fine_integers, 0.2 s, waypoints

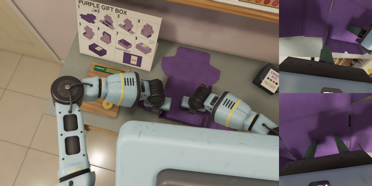R 509 -32 15, 1 0 -100, 3 -100 0, 60. L 440 111 92, -8 -22 -97, 5 -98 21, 0. Base. Camera 214 151 977, 31 8 -95, 27 -96 0
50938,-3197,1481,31406,455,92,5954,43967,11142,9220,29224,616,-1274,0,0,0,0

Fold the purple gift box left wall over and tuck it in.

50810,-3345,405,31338,544,-19,5991,46078,11272,8057,29300,608,-969,0,-5,3,1
